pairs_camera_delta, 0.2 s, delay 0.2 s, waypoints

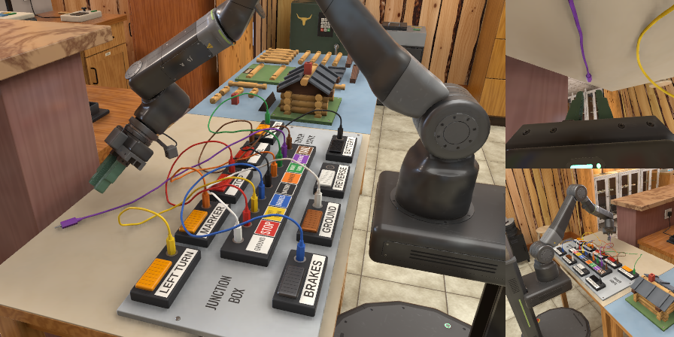R -317 31 923, -61 78 -10, 60 37 -71, 21. Base. Camera 532, 0 -89 -46

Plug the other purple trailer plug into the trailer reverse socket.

position x=-5 y=+17 z=+6 rotation rx=+0.0 ry=-0.1 rz=+0.3 | base forward=+0 left=+0 turn_left=+0.0
